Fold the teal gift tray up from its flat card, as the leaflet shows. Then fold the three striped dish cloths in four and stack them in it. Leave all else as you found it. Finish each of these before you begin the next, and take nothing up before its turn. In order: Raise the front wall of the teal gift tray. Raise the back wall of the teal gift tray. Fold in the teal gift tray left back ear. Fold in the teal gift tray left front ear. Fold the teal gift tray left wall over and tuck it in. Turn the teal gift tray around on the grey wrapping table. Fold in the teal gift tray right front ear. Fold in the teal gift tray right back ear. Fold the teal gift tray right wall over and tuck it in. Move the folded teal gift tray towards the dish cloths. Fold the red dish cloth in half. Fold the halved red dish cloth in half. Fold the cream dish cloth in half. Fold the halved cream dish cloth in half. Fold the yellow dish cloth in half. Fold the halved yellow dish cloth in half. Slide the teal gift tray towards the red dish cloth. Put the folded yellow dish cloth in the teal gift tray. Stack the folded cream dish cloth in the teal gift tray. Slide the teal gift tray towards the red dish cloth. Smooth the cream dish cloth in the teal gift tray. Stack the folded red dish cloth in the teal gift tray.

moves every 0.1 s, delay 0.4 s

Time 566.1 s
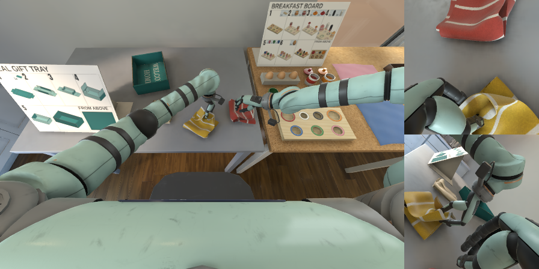C565 R542626341473595516418469547006t513530605i518548606m503549605e613540291 L506642341469579447459439432000t514464603i517452605m504454605e454588299 E500560

L499496499506500497500t500506500m500495500
L499496499510500494500
L499496498511500493500t500499500
L499496498511500493500t500499500
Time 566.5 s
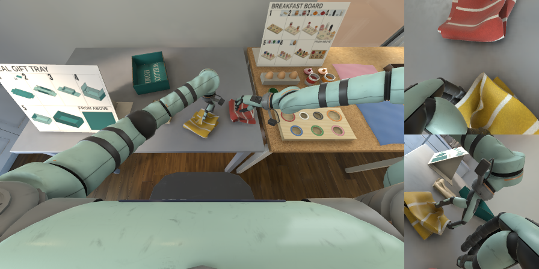C565 R542626341473595516418469547006t513530605i518548606m503549605e613540291 L505642341470580449459441431038t513486605i517434605m503436605e453589298 E500560

L499497499512500493500
L499497499512500493500
L500496499512500493500
L500496500512500492500
